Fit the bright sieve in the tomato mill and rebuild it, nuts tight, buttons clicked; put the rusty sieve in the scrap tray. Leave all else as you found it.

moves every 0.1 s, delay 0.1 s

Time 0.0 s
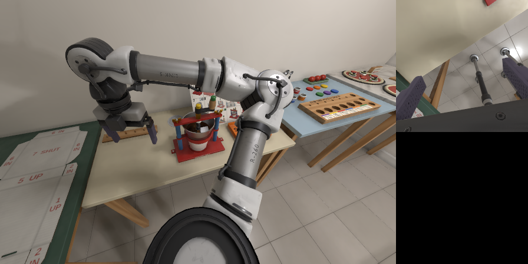C546 R451584318500600500600500494110e539545319

hold
R506498505
R516496512500500500485
R528493522500499500500
R537490529500497500467
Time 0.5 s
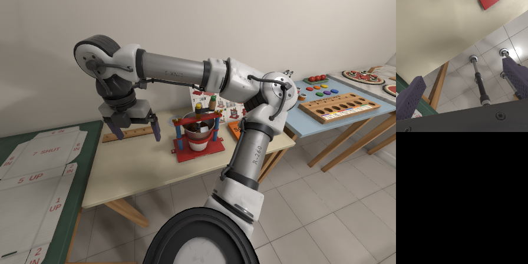C546 R457583323500600500600500495110e544547317

R543488533500494500500e530511485
R545488535500492500460e530500478
R545488536500491499472e527495476
R545488535500490499475e522491476
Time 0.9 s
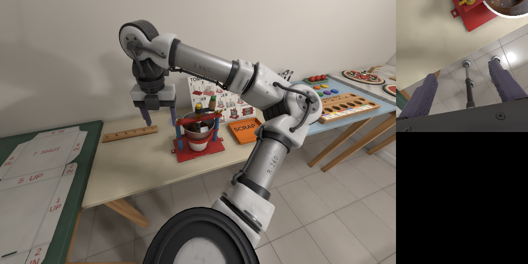C546 R474578336499600499600501504059e555549310

R545488535501489499500e518497481
R545487536501489500500e515494481
R545488536500489500500e511494484
R545488536500490499500e508497490
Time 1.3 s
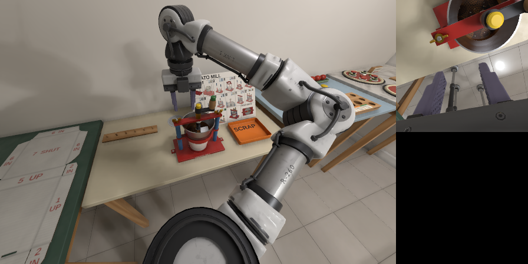C546 R493573350499600499598501519048e562547302

R545488535501492499500e505503497
R544488535501493499500e503505500
R539490530501495500500e500502501
R530492524
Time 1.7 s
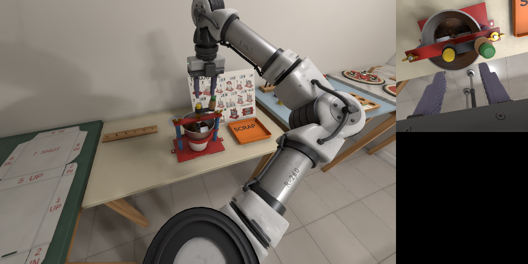C546 R511568364499600500596501529048e563548301

R519495515
R508498507500500499500
hold
hold
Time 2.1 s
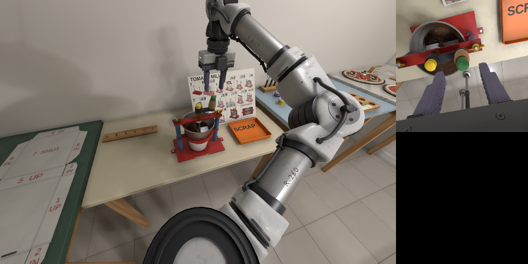C546 R516567367500600500596500530048e563548302

hold
R500512500500500500497
R501524500501500501495e510508494
R501531500e511509493
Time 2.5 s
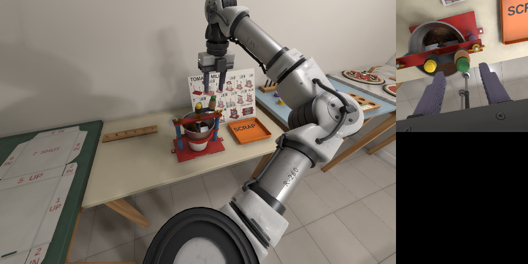C546 R516572368500600500595500530048e565550301

R501527499
R500523499
R500519500
R500512500
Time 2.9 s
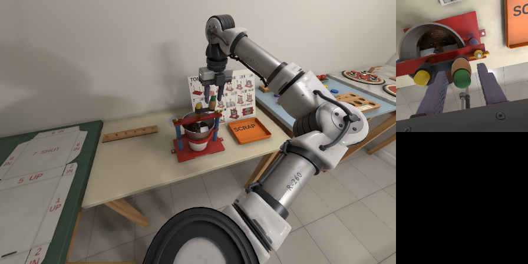C546 R516582367499600501596501530043e568554299

hold
hold
R500499500500500500481
hold
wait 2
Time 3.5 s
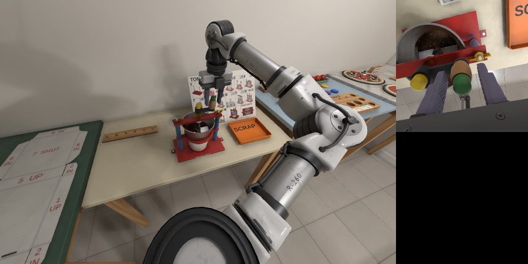C546 R516583367499600501596501530042e568554299

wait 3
R500500500500500500495
hold
hold
R497500507
R493500514
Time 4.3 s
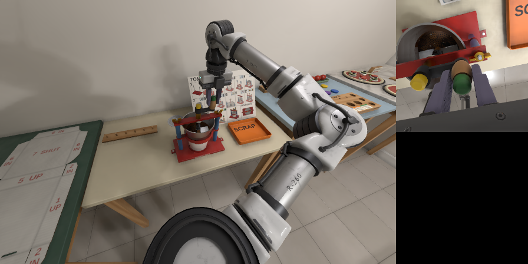C546 R516583368499600501596501530028e567554300

R487500519
R483500519
R479500517
R475500515
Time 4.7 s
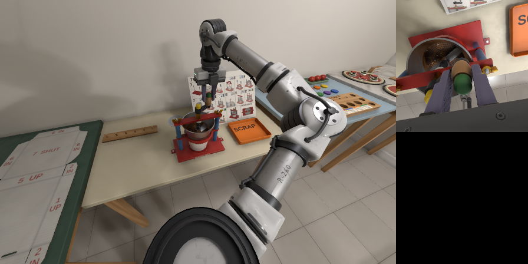C546 R508583376499600500596500530028e561553307

R473500510
R473500505
R477500500
R481501498500500500514
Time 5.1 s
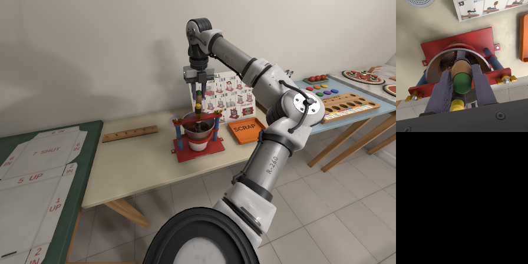C546 R499583378500600501596500530028e554553312

R489501498
R495500499
hold
R500500500
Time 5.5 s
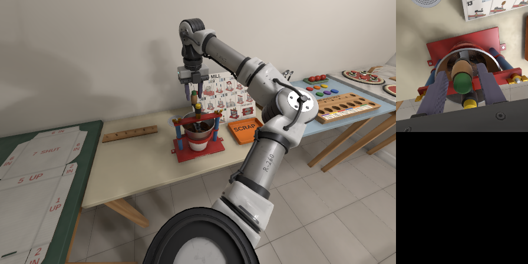C546 R496583378500600500596500530042e553552313

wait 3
R500487500
R500474499
R497464497
R493465493500500500503
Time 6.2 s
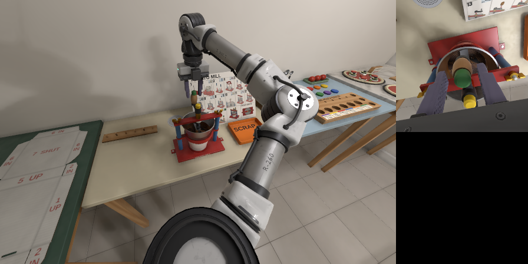C546 R496576377500600500596500530042e551548313

R485476486
R477492478500500500506
R470511472
R466523469
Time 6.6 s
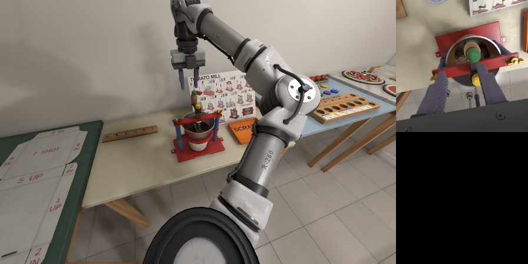C546 R489569371500600501596500530048e549545313

R466532469
R468534471
R475531477
R482524483e500505503
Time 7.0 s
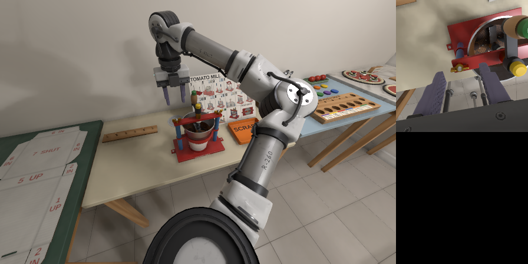C546 R476581359500600501596500530048e550549314

R490514491
hold
hold
hold
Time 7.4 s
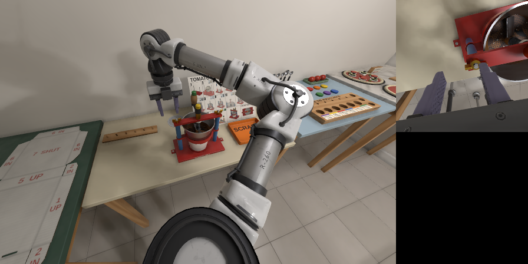C546 R472586356500600501596500529048e550550315

hold
R495507505499500500500
R491515509
R492520508
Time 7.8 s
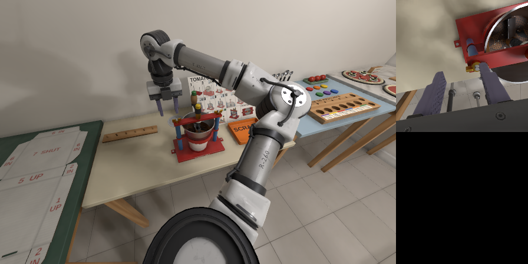C546 R470589358500600500596501530048e548551317

R496519504
R495512497
R492505493
R492500491
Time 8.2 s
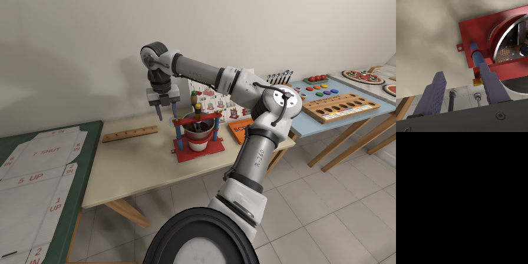C546 R468594357500600500596500530048e547553318

R495500489
R499500487
R501500487
R501500489
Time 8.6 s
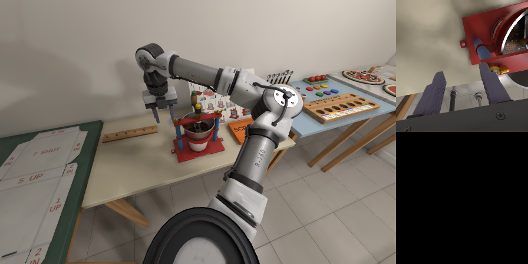C546 R467594353500600500595500530048e548553317

R501500494499500500500
R501500499
hold
hold
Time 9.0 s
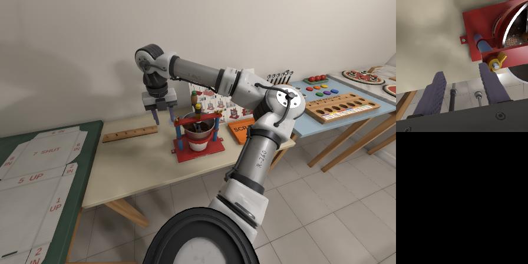C546 R467594352499600500595501530048e548553317

R506500493
R511500488
R517500489
R520499497
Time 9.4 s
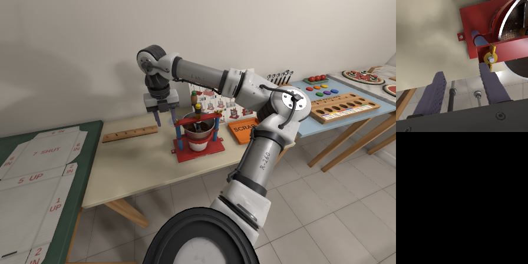C546 R471594349499600500595501530048e552553314

R518500509
R512500519
R500500526
R490500526
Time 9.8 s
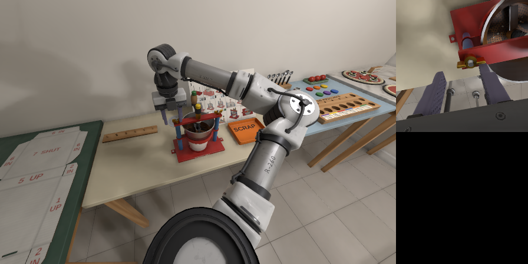C546 R475594354499600499596501530048e553554314

R481500518
R478500505
R481499491
R487499480
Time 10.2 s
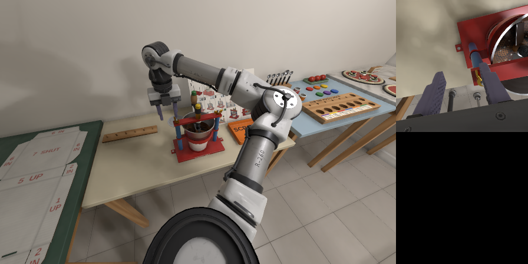C546 R468594358500600499595500530049e547554318

R498499474
R509500473e517497487
R518500481e520499485
R522499493
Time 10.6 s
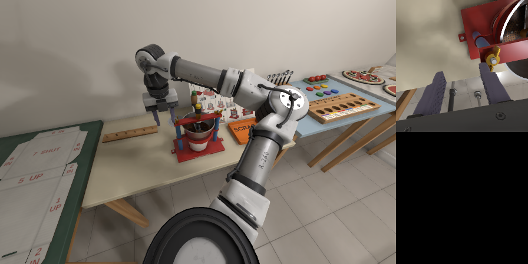C546 R471593348499600500595500530048e552552314

R520500508
R514500518
R503500525
R492500527
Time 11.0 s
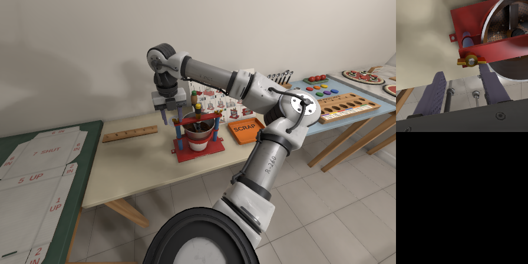C546 R475593354499600499595501530048e554554313

R482500520
R478500509
R480499493
R486499482
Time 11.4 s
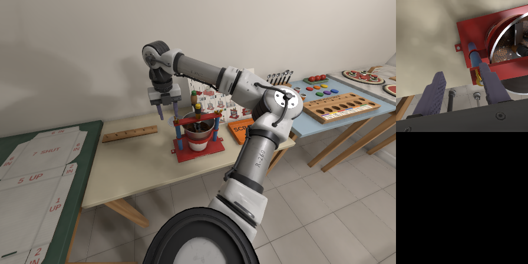C546 R468593358500600499596500530049e547553318

R496500474
R507500473
R516500479
R521500490
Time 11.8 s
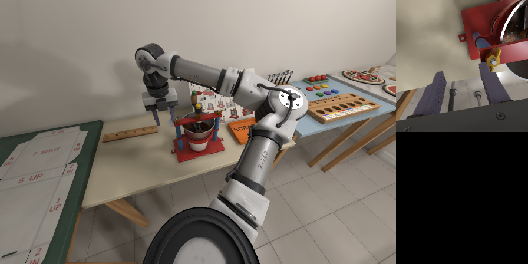C546 R471593348500600500595500530048e551553315

R520500505
R515500517
R505500525
R495500527
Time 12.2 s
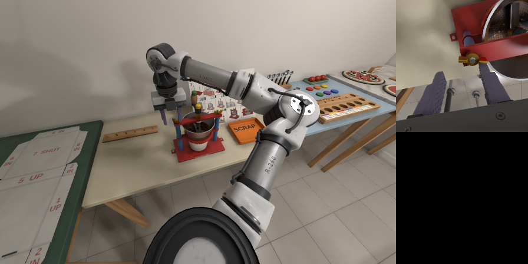C546 R475593355499600499595501530048e554555314

R484500522
R479499512
R480499496
R484499484
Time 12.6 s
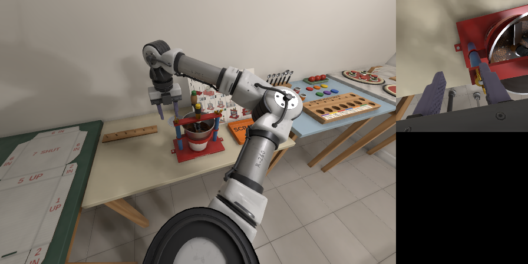C546 R468593357500600499595500530049e547554318

R494500475e505494494
R504500473
R515500478
R521500487
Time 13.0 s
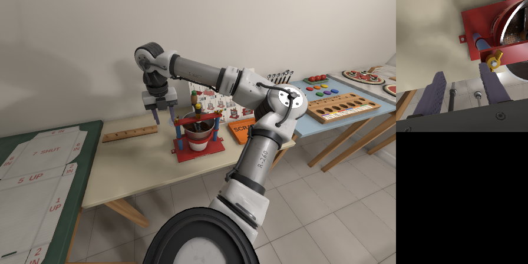C546 R470593349500600500595500530048e551552315

R521500502
R517500514
R507500524
R497500527
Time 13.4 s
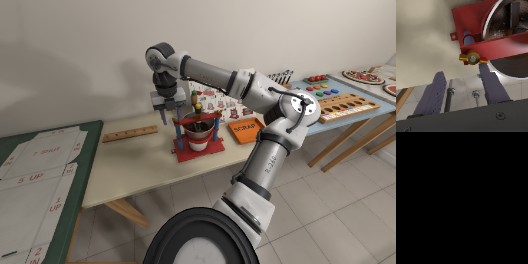C546 R475593354499600499595501530048e554554313

R486500523
R479499514
R479499499
R483499487
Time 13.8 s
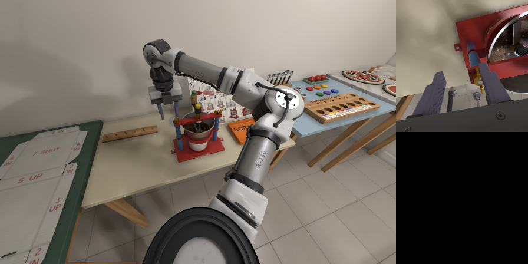C546 R468593358500600499596500530049e547553318

R492500476
R502500472
R513500477
R519500487
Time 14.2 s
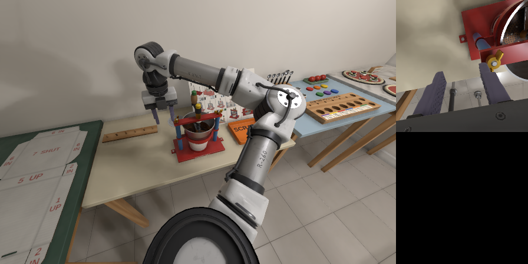C546 R469592349500600500595500530048e550553315

R519501499
R516500507
R510500511
R506500510
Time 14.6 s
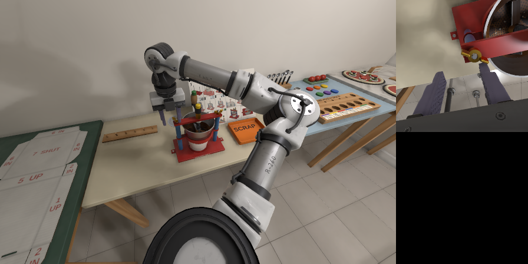C546 R475592350499600500595501530048e555554313

R508501506
R511501504
R507503508
R501505512
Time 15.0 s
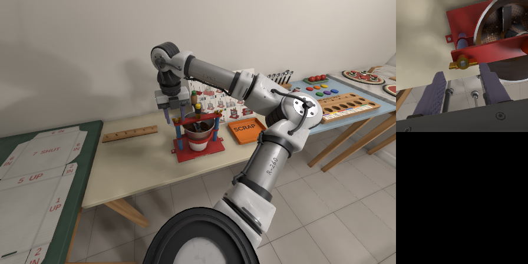C546 R478593353500600500595501530048e556555312

R497505510
hold
hold
hold
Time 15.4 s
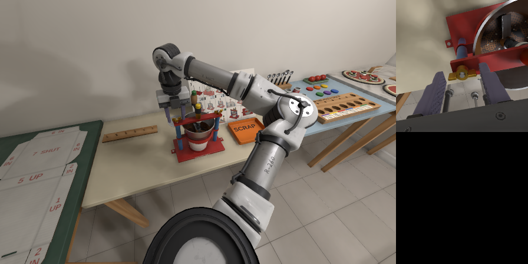C546 R478594356500600499595501530048e555556313

R500500500500500500460
R500500500500500500460
R500499500500500500460
R500500500500500500460
R500500500
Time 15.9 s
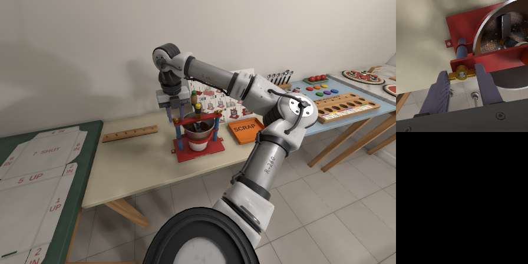C546 R478594356500600499595501530037e555556313

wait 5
R500491500
R500483499
R497483492
R495492483e501491495
